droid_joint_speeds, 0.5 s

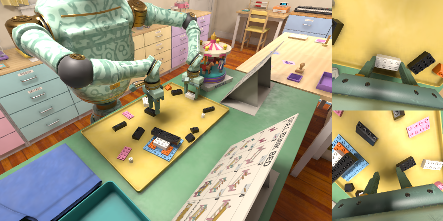R joints 91 2 -107 96 106 -88 45, 378 53 85, 0 1 -100, -97 23 0, 47. L joints 72 69 -95 114 91 -80 -14, 385 335 31, 0 -1 -100, -100 -5 0, 63. Torso joints 306. Base. Camera 883 -386 598, -55 56 -62, 72 69 -1

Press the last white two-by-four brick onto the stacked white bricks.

[-0.17, -0.34, -0.04, 0.16, -0.15, -0.13, -0.87, 0.58, 0.30, -0.50, -0.06, -0.01, 0.25, -0.34, 0.64, 0.52, -0.003, 0.000, 0.000, 0.000]
